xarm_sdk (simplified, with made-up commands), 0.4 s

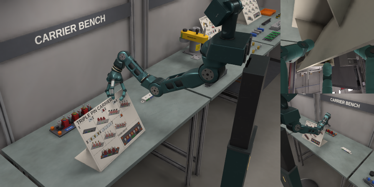R 594 76 251, -29 59 -76, -91 7 40, 55, tips 0 -36 152, 31 18 152, -31 18 152. Base. Camera -206 1325 1174, 39 -76 -52, -89 -45 -1
arm.set_servo_cartesian([593.7, 76.1, 251.3, 152.0, 31.1, -109.7])
arm.set_gripper_position(316)
arm.move_thumb(0.0, -35.8, 152.4)
arm.move_index(31.1, 18.0, 152.3)
arm.move_middle(-30.8, 17.8, 152.2)
base.move(0.0, 0.0, 0.0)

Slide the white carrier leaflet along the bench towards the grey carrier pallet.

arm.set_servo_cartesian([615.5, 54.1, 295.1, 152.0, 31.1, -109.7])
arm.set_gripper_position(390)
arm.move_thumb(0.0, -43.7, 152.4)
arm.move_index(38.1, 22.0, 152.3)
arm.move_middle(-37.8, 21.8, 152.2)
base.move(0.1, 0.0, 0.0)
